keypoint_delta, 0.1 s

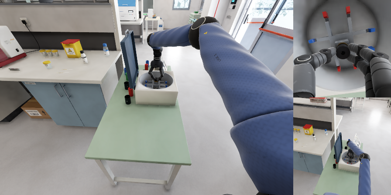R 87 560 938, 1 100 0, 95 0 -30, 26, tips 0 -25 176, 15 24 178, -15 22 178. Base. Head -11 40. Camera 738, 0 65 76, 100 0 0

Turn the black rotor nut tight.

R501500502522500507478501490t500512496i500493497m500493498 B500500500 E501500
